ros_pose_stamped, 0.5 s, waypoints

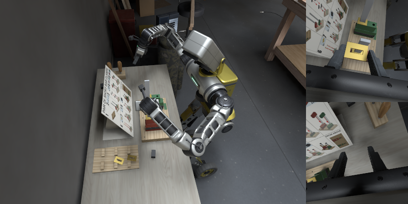R 386 -358 265, 40 -15 -91, -34 -94 0, 49. L 438 97 308, -14 -68 -72, -98 20 0, 51. Base. Camera 615 790 1102, -20 -65 -74, -95 30 -1
right_pose: {position: {x: 0.3855, y: -0.3584, z: 0.2654}, orientation: {x: 0.961, y: -0.169, z: 0.213, w: 0.039}}
right_gripper: {position: 0.0488}
left_pose: {position: {x: 0.4377, y: 0.0969, z: 0.3078}, orientation: {x: 0.587, y: -0.718, z: 0.236, w: 0.289}}
left_gripper: {position: 0.0509}
base: {forward: 0.0000, left: 0.0000, turn_left: 0.000}

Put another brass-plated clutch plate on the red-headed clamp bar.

right_pose: {position: {x: 0.3853, y: -0.3584, z: 0.2655}, orientation: {x: 0.961, y: -0.169, z: 0.213, w: 0.039}}
left_pose: {position: {x: 0.4128, y: 0.0674, z: 0.3053}, orientation: {x: 0.585, y: -0.717, z: 0.242, w: 0.291}}
left_gripper: {position: 0.0410}
base: {forward: -0.0001, left: 0.0000, turn_left: 0.000}
